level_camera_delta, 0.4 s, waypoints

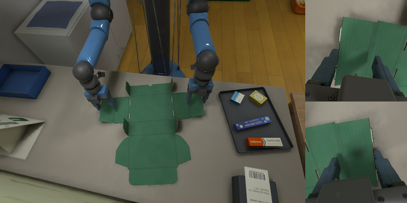R -295 676 362, 8 98 -17, -100 7 -3, 65. L 144 677 375, -7 98 -17, -100 -7 -3, 65. Base. Camera 719, -8 87 49, 100 9 0

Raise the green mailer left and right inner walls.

R527474501500500498499 L474473499500500502499 B500500500
